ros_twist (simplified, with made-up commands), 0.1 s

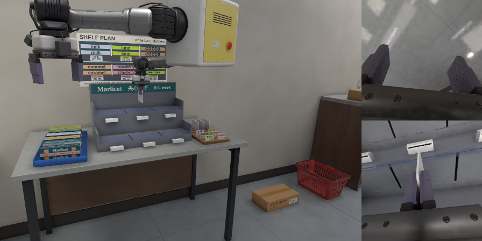R 487 -90 307, -1 0 -100, 47 88 -1, 2. L 48 622 464, 0 0 -100, 0 -100 0, 94. Base. Camera -615 951 529, 59 -77 -25, -79 -61 3

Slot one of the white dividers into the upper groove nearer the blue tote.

right_twist: {linear: {x: 0.211, y: 0.115, z: 0.026}, angular: {x: -0.02, y: -0.01, z: 0.09}}
right_gripper: {position: 0.000}
left_twist: {linear: {x: 0.000, y: 0.000, z: 0.000}, angular: {x: 0.00, y: 0.00, z: 0.00}}
left_gripper: {position: 0.094}
cmd_vel: {linear: {x: 0.000, y: 0.000}, angular: {z: 0.00}}
